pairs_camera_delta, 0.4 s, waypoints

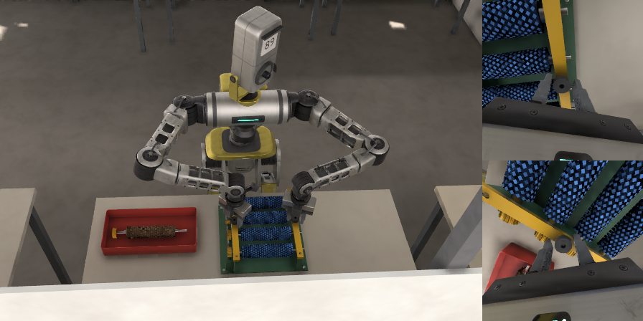R -24 216 1714, -3 66 75, 77 50 -40, 39. L 198 211 1729, -3 66 75, 96 24 -17, 39. Base. Camera 2346, 3 -66 -75

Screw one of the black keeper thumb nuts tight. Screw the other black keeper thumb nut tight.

R: position x=+0 y=+0 z=+0 rotation rx=+1.7 ry=-34.4 rz=-39.1 | L: position x=+0 y=+0 z=+0 rotation rx=+1.6 ry=-34.4 rz=-39.1 | base forward=+0 left=+0 turn_left=+0.0
